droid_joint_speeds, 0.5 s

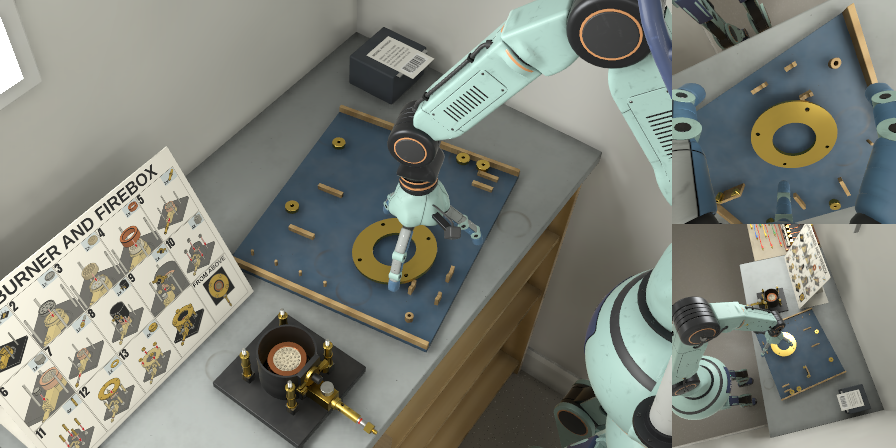R joints -17 25 117 -1 38 -21, 380 128 80, -10 -1 -100, 77 63 -8, 142, tips 0 -95 139, 83 48 138, -83 47 139. Torso joints 308. Base. Camera -48 901 1229, 39 -49 -78, -79 -61 0

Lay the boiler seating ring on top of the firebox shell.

[0.05, 0.17, -0.33, -0.03, 0.22, 0.79, 0.00, 0.000, 0.004, 0.002, -0.004, -0.004, 0.003, 0.006, -0.003, 0.003, 0.000, 0.000, 0.000, 0.000]
